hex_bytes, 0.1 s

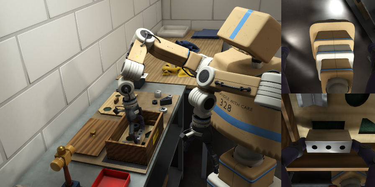R -50 713 1011, 17 98 -5, 35 -1 94, 65, tips 0 -40 146, 0 41 146. L 168 668 786, 0 100 0, -56 0 83, 126, tips 0 75 146, 0 -74 147. Camera 815, -3 45 89, 100 6 0

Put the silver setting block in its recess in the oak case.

8028018188008008009AD800800800800800800800800800800800800000800800800800800800
